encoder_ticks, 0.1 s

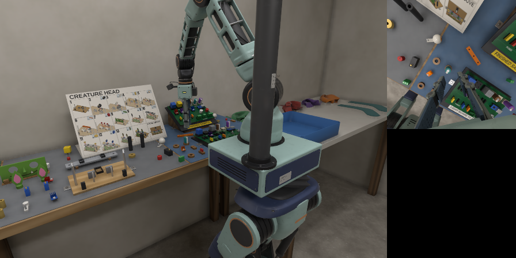R joints -29 26 -33 114 20 45 -64, 466 5 112, 0 -1 -100, 75 -66 1, 38. Torso joints 394. Base. Camera -444 580 448, 79 -53 -33, -56 -82 -3
1723,2349,1669,3347,2271,2557,1315,38,394,0,0,2048

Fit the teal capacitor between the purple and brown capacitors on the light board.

1706,2389,1670,3361,2318,2517,1339,38,394,0,0,2048
